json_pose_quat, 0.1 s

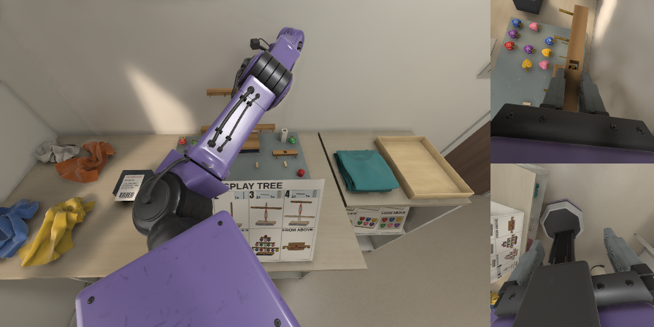R 385 -178 391, 0 0 -100, 0 -100 0, 94. L 455 637 317, -61 35 -71, 50 87 -1, 25. Base. Head 57 52. Camera 91 63 709, 34 52 -78, 84 -54 0
{"right": {"position": [0.385, -0.178, 0.391], "rotation": [0.000, -1.000, -0.001, 0.000], "gripper": 0.094}, "left": {"position": [0.455, 0.637, 0.317], "rotation": [0.369, -0.239, -0.893, -0.094], "gripper": 0.025}, "base": [0.000, 0.000, 0.000], "head": [1.001, 0.899]}

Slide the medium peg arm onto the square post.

{"right": {"position": [0.385, -0.177, 0.391]}, "left": {"position": [0.456, 0.637, 0.304], "gripper": 0.000}}
